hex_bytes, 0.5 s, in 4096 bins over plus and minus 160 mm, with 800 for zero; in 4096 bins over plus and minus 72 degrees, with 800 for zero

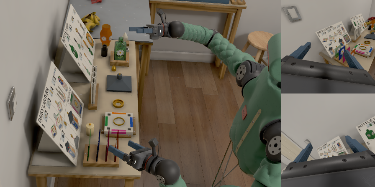R 57 941 1639, -96 -6 -27, -27 44 86, 110. L 24 1077 1011, -78 11 62, 60 43 67, 110. Camera 2115, 6 63 78, 100 -9 0

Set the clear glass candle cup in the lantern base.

9A18799FC8B38C6822000800800800800800800000
